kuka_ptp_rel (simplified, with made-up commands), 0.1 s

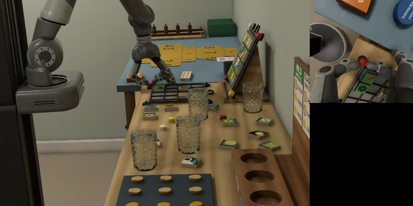R joints -8 20 33 125 -31 42 27, 411 262 17, 6 2 -100, 95 30 6, 15, tips 0 -16 155, 30 94 176, 0 22 157, -30 95 176. Torso joints 686. Base. Camera 408 -1765 563, 1 96 -30, 100 -3 -6

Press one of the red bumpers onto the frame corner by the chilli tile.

PTP_REL {A1 0.39, A2 -0.72, A3 0.38, A4 -0.08, A5 0.52, A6 0.74, A7 -0.83}
GRIP(0.0)
SET_thumb({thumb_x 0.0, thumb_y -1.5, thumb_z 0.7})
SET_middle({middle_x 0.0, middle_y 2.1, middle_z 1.1})
